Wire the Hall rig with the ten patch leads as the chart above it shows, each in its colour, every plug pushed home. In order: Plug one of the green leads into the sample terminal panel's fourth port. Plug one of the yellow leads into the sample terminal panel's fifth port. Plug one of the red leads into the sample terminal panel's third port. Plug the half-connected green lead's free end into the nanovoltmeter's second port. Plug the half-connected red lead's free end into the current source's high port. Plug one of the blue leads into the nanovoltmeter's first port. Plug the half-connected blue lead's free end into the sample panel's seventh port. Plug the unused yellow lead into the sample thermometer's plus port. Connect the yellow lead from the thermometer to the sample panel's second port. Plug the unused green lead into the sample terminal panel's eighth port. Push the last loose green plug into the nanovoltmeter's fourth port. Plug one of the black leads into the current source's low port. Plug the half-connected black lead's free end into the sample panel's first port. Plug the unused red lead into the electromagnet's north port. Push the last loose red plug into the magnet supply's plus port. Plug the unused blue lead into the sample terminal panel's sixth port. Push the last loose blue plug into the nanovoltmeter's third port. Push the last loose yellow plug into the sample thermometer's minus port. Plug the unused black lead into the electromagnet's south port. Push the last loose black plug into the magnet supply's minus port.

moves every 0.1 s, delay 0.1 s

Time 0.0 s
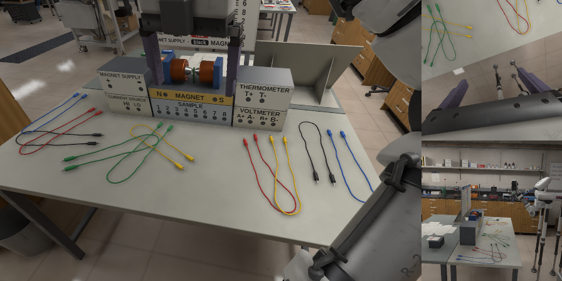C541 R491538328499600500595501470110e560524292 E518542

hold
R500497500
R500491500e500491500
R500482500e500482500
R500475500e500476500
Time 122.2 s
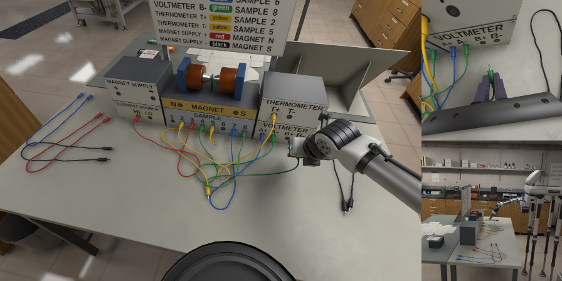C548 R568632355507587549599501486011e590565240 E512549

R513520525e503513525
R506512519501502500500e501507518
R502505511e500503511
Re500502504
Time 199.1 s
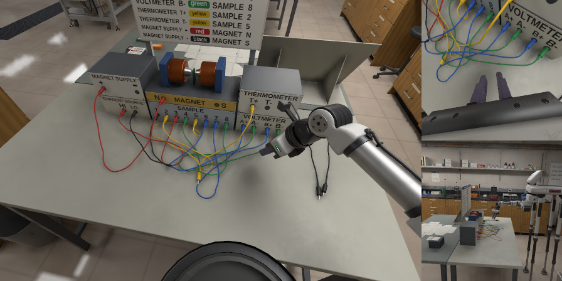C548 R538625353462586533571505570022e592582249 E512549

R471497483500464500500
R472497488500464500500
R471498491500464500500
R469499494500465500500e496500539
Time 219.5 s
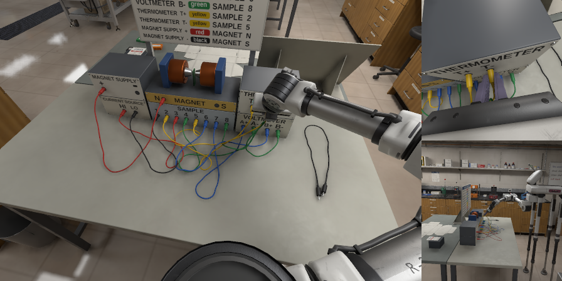C548 R545615387512579561598500481019e585554276 E512549

hold
hold
R500490491
R501481481500498500500
R505483477499487500500
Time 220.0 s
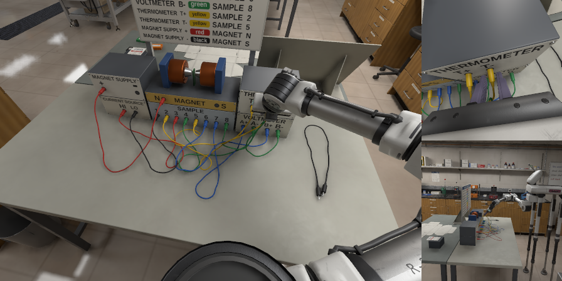C548 R545614386512579561598500481022e585553275 E512549

R508493480498475500500e509503460
R512502482498468500500
R514505482498467500500
R516506481498466500500
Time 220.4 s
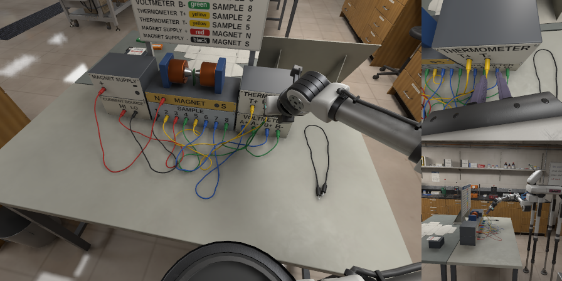C548 R548610377495580560600500508022e588554260 E512549

R517506481498466500500
R518508480498466499500
R518510478499466499500
R520512476499466499500
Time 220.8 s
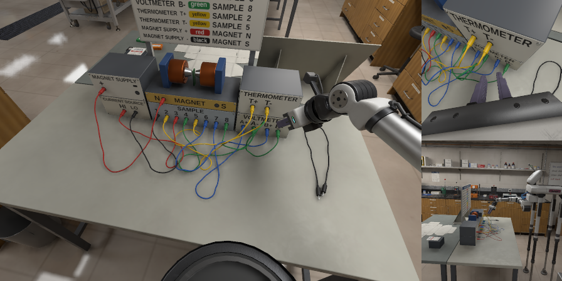C548 R555612370469581550585500552022e591568252 E512549

R521514475498466499500e501521503
R522514476498466498500e500512509
R520514477499466498500e499510513
R518513480499466498500e499508519
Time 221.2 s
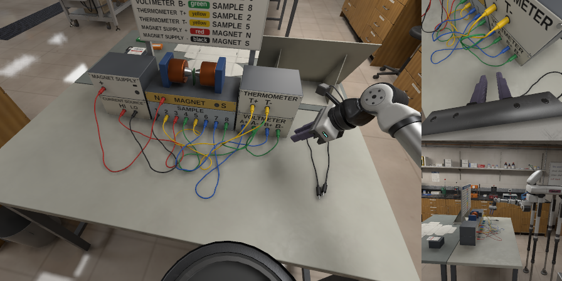C548 R563617360451582530553500585022e592578252 E512549

R515512482499466498500e498505520
R514513483499466498500e498503523
R515511483499467498500e498498523
R517512482499467497500
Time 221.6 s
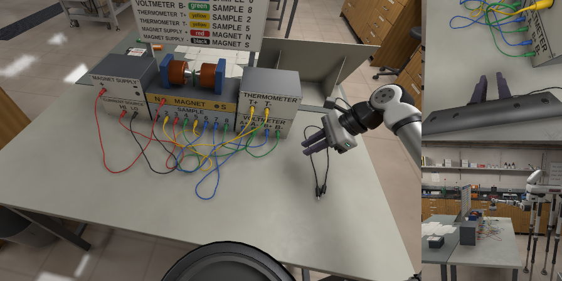C548 R569623352444583505508500600022e591582260 E512549

R517511483500466497500e497493518
R518512483500466498500
R519513482500466498500
R519515482500467499500
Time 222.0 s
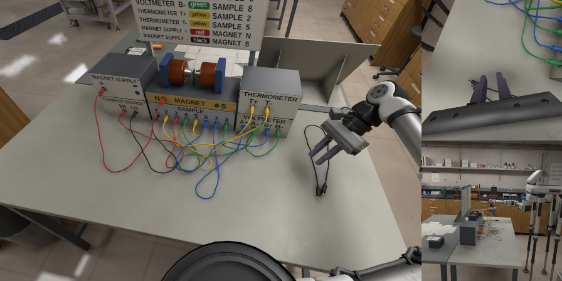C548 R576627345451585480463500593022e590580268 E512549

R520514483501467498500
R519513484501469498500
R517511486501473499500
R513509489500479499500
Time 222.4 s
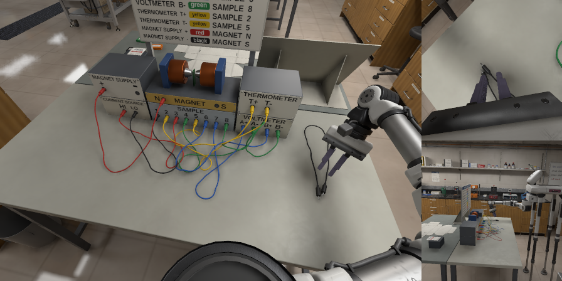C548 R584633338466586462426500567022e589581271 E512549

R510507493500485499500
R505503496500492500500
R502501499
hold
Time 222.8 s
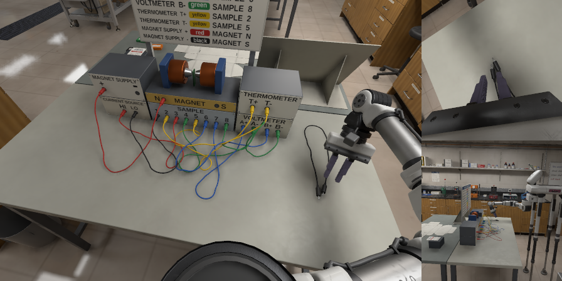C548 R588636335475586456413500549022e589582272 E512549

hold
Re497445505
Re498445505
Re498445505
Re498445505
Re498445505
Re498445505
Re498445505
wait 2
R499511499501500500495e501497499
R498522498e500497497
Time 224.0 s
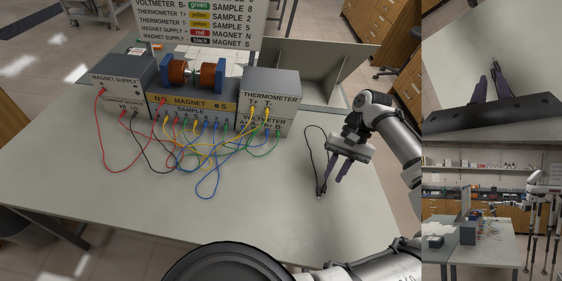C548 R588636335475586456413500549022e589582272 E512549

R497526496500501499500e501495497
R497521496e500493499
R498517496e501495500
R500508499e500494502
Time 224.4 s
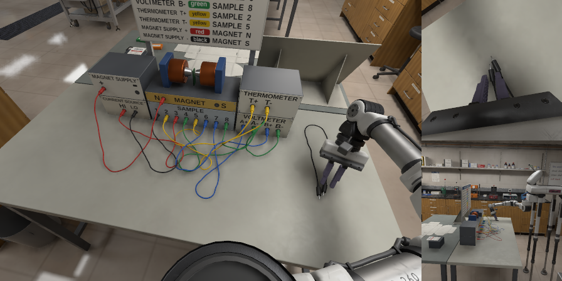C548 R587645334475587456413500550017e589580271 E512549

R500506499e500498501
hold
hold
R500501500500500500483
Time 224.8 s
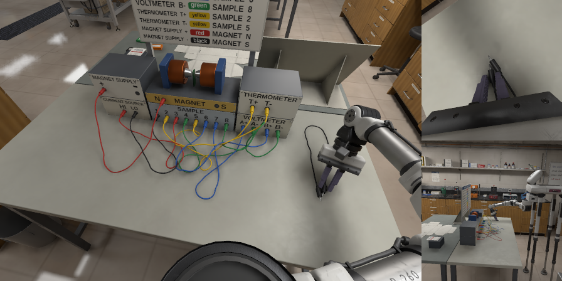C548 R587648333475587456413500550017e589579271 E512549

hold
hold
hold
hold
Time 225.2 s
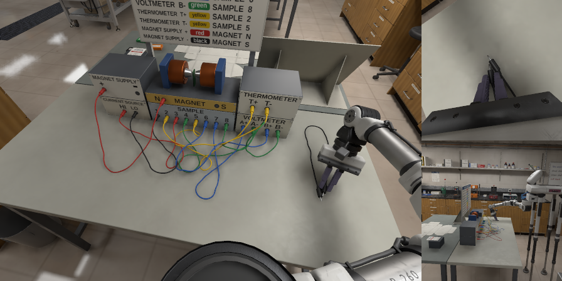C548 R587648333475587456413500550012e589579271 E512549

hold
hold
hold
R499489503500508500500
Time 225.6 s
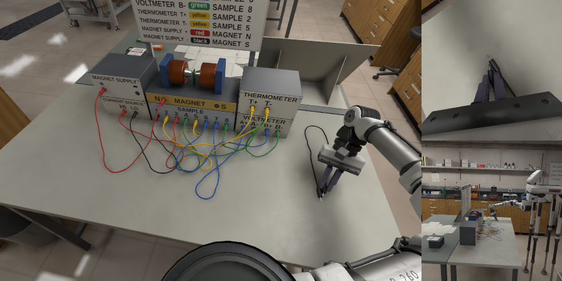C548 R587648333475587456413500550011e589579271 E512549

R497476507501518500500
R490467511501527500500
R481466514500531500500
R470468517500533500500
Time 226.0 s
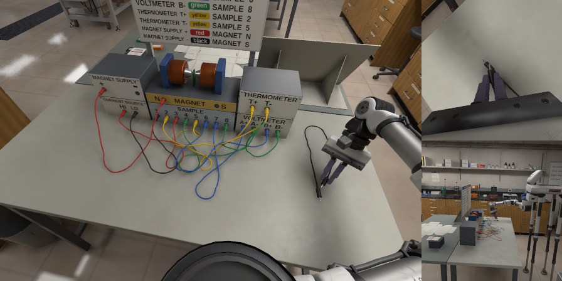C548 R584638336465587465429500571011e590577269 E512549

R463471519500533500500e500467490
R460473520501534500500e500466487
R460473520501534500500e500476485
R460474520501534501500
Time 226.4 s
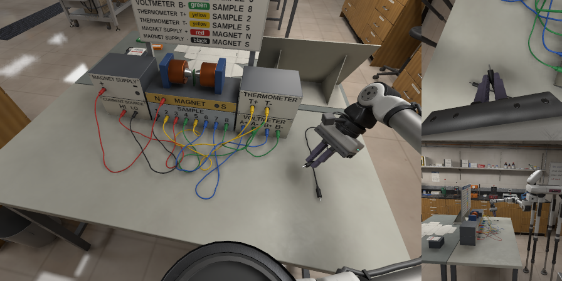C548 R570626344454587484469500595011e590567265 E512549

R461475521501534501500
R461477521501534500500e498480488
R461479521501533500500e496474490
R462482521501533500500e494471493
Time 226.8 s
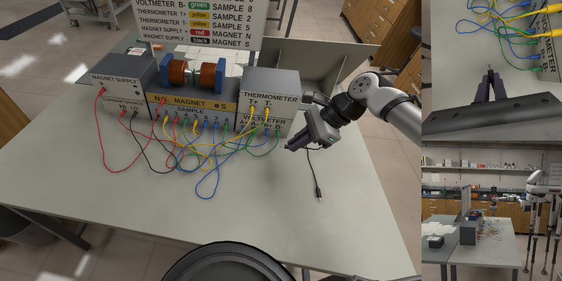C548 R554616352452587507515500599011e590561259 E512549

R462485521501534500500e492469497
R461488521500534500500e492472502
R460491521501534500500e493480508
R459495522501533500500e495489516
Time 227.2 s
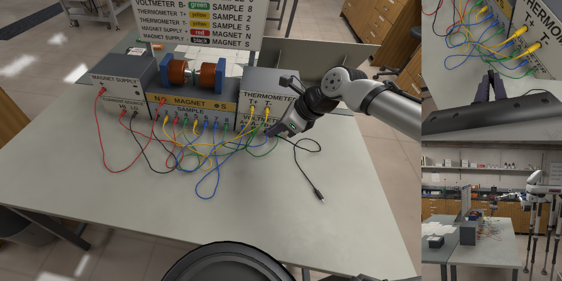C548 R539611360460587528558500582011e587549258 E512549

R458497522501533500500e494491524
R458501522501534500500e492493534
R458505521501534500500e490498543
R458507521501534501500e488507552
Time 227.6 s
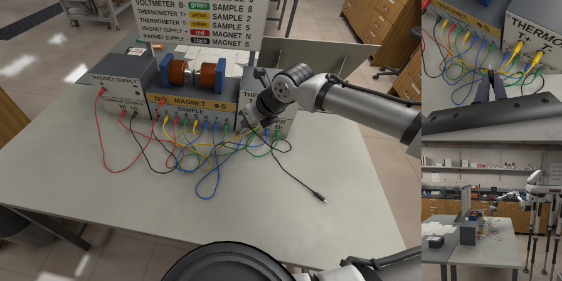C548 R522610369477587543588499547011e584545267 E512549

R459508521500534501500e484515560
R460509521501534500500e476512565
R463509521501533500500e470513565
R472510522501526500500e471513554
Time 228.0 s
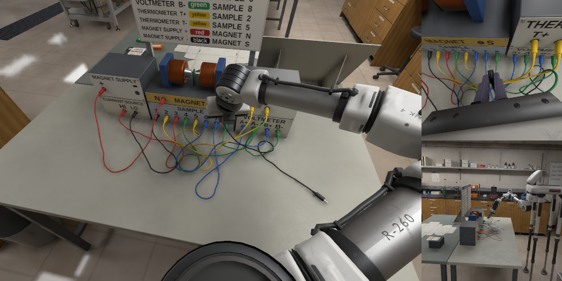C548 R506614377499587549600500503011e578549290 E512549

R482513523500518500500
R493511521500509500500
R498508516
R501504509
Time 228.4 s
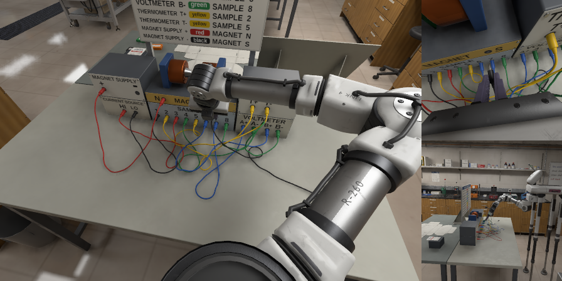C548 R499618386510587548598500481011e568553307 E512549

hold
hold
hold
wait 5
R503499503502500500500
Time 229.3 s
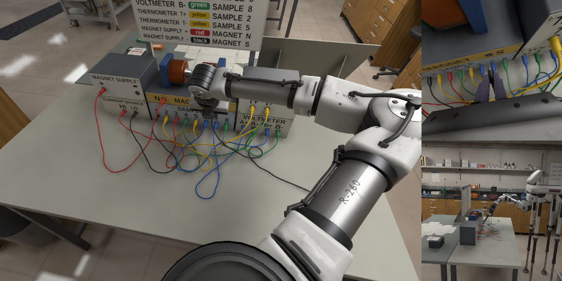C548 R499619387509587548598500481011e567555308 E512549

R505498507504500500500
R505499509
R503500510
R502500509
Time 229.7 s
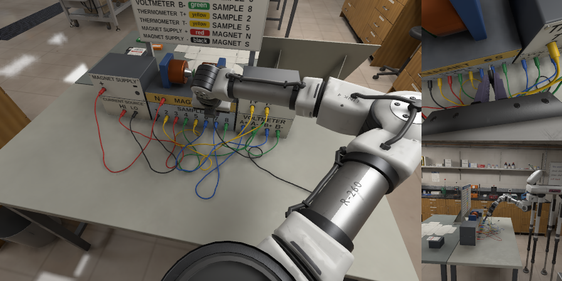C548 R501619390509586551598501481011e568555308 E512549

R502500509
R502500509e496499504
R502500510e496498504
R503500512
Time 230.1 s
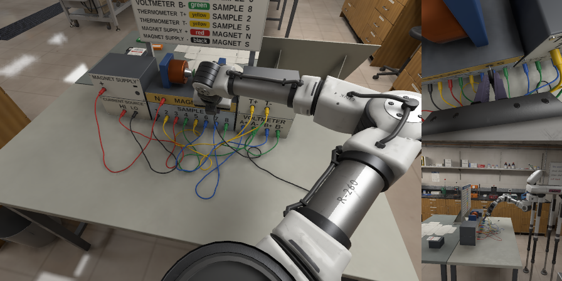C548 R502619393509586550598500481011e567556309 E512549

R503501514
R503500513
hold
R501500504
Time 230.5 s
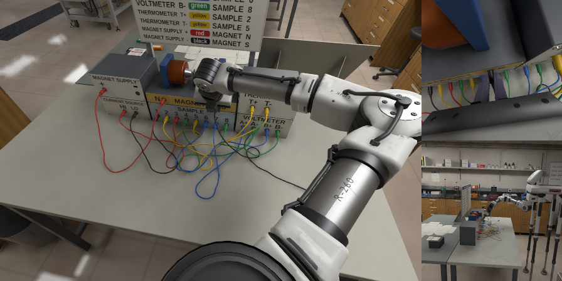C548 R502619396509587549598500481012e566556311 E512549

R501500500
R500500498
R500500498501500499511
R500500499
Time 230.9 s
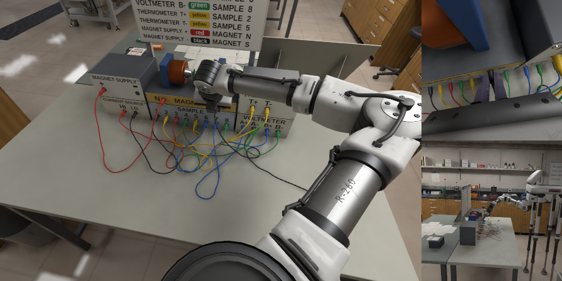C548 R502619395509586551598501481011e567556310 E512549

hold
hold
hold
hold
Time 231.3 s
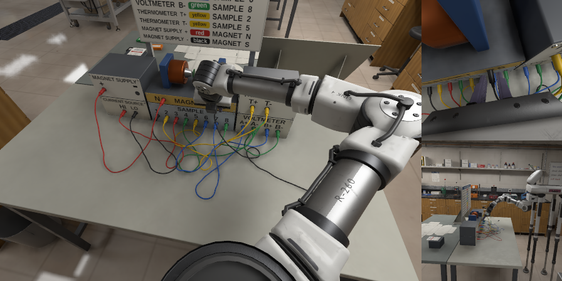C548 R502619395510586551598500481022e566556310 E512549

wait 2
R500489492
R502479482500502500500e505485488
R513480469500512500500e509480481
R525490460500523501500e510482479
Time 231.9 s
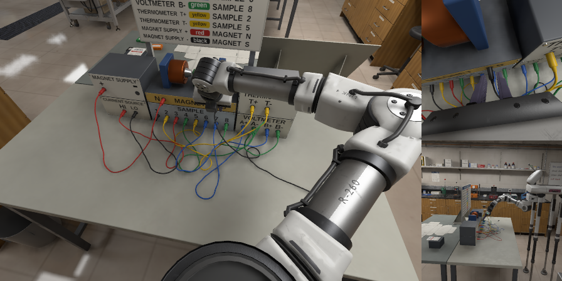C548 R502615392510586551598500481022e567554308 E512549

R534499455500529501500e512490478
R537503454500531500500e516506481
R538505454499531500500e517511481
R538506454499531500500e516506479
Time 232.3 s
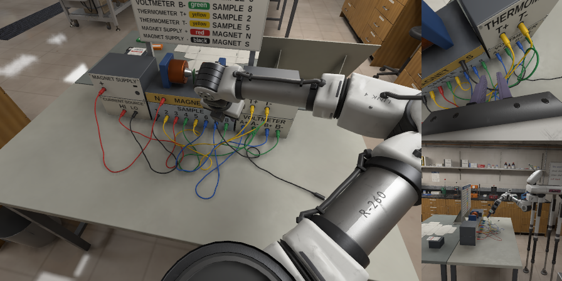C548 R514613375527586544585501448022e573550299 E512549

R540507455500531500500e514500476
R541509456500531500500e514500474
R543512459499531500500e513498473
R544514462499530500500e511494471
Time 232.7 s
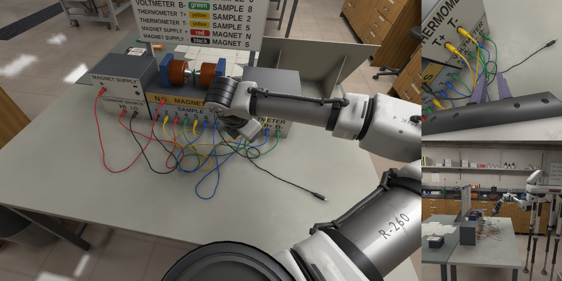C548 R530615357542586530556501417022e579551290 E512549

R544515465500531500500e510496473
R544516468500532500500e510503475
R544518471499533501500e510509478
R545519473499532501500e510510476
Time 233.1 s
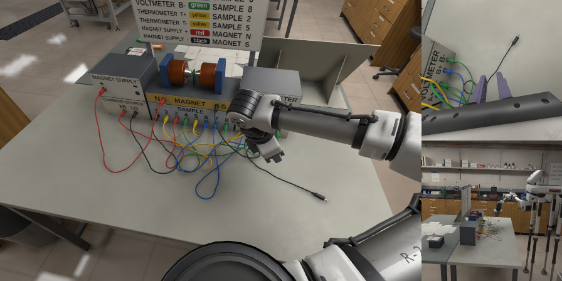C548 R547621343550586509517501401022e583551279 E512549

R545520475500532500500
R545522477500532500500
R542521481500529500500
R537519484500524500500e505512486
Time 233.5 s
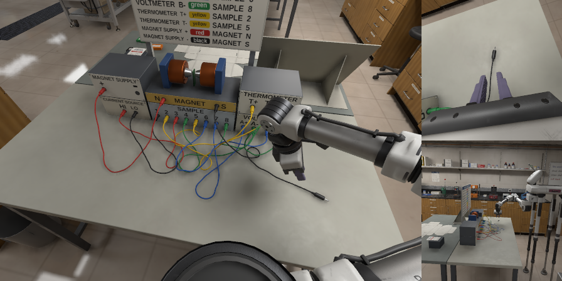C548 R565629333548587486472500404022e587556269 E512549

R528514488500518499500
R520510492500513500500
R510506496500507500500
hold
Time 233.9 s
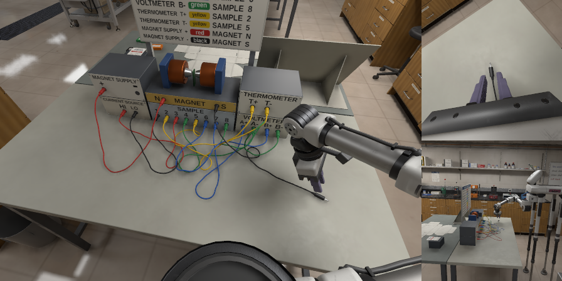C548 R577636327542587473446500416022e589560265 E512549

hold
hold
hold
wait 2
R502511499
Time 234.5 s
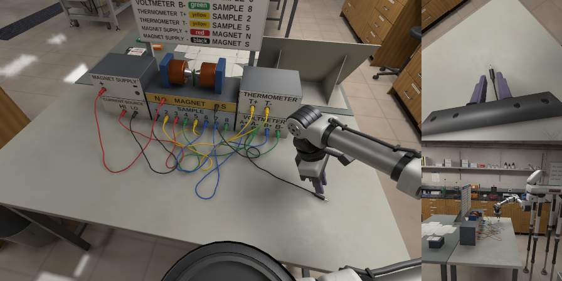C548 R578636327542587472445500417022e589561264 E512549

R505522499500501500500
R506526498
R505522498e501508501
R503516498e501506500
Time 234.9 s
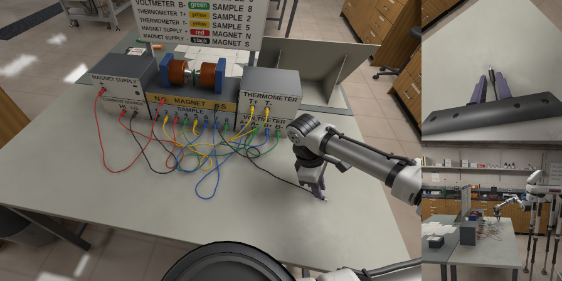C548 R580644327541586472444500417022e590565264 E512549

R501511499e501506500
Re500502501
R500502500
hold
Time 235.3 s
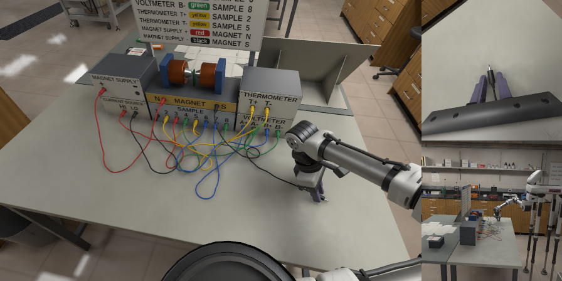C548 R581648326541587472444500417022e590567265 E512549

R500500500500500500478
hold
R500501500
hold
hold
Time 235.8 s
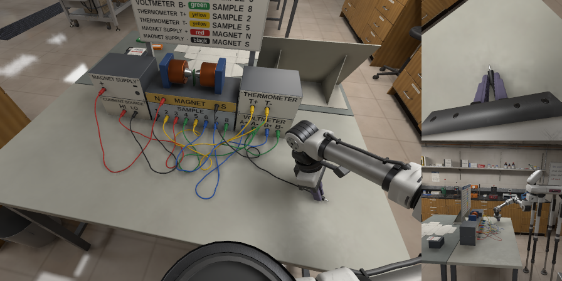C548 R581648326541586472444500417012e590566265 E512549

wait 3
R496486503501495500500
R491470507500489500500
R480459512500484500500
R469459516500482500500e493475512
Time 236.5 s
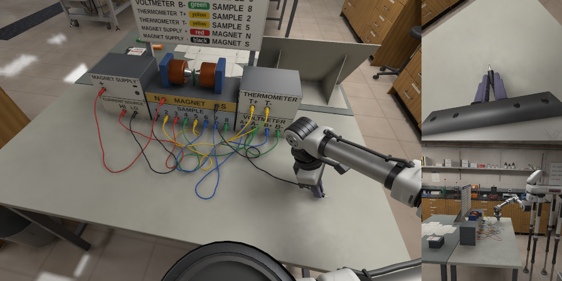C548 R579643327543587475450500414011e590563264 E512549

R460462519500481500500e491477519
R456466521500481500500e489479525
R452471522499482500500
R450475523499484500500
